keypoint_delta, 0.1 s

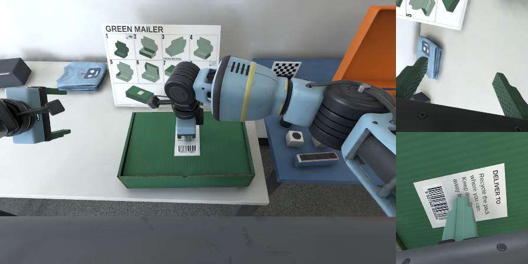R -31 490 334, -1 100 0, -2 0 100, 0. L -351 378 334, 1 70 71, -1 71 -70, 90. Base. Head 0 54. Camera 1377, 0 81 58, 100 0 0

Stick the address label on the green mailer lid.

R500504500 L500500500 B500500500 E500499
